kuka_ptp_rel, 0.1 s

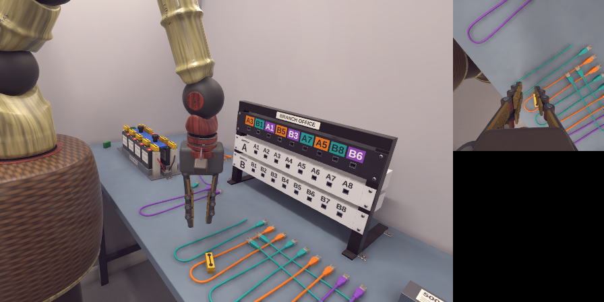R joints 58 35 -6 132 9 19 -114, 283 -381 93, 5 1 -100, 73 -68 3, 29. Torso joints 312. Base. Camera -89 -748 440, 73 60 -33, 65 -75 9

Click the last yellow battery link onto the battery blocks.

PTP_REL {A1 1.16, A2 1.62, A3 0.10, A4 -2.15, A5 -1.63, A6 0.71, A7 -1.02}
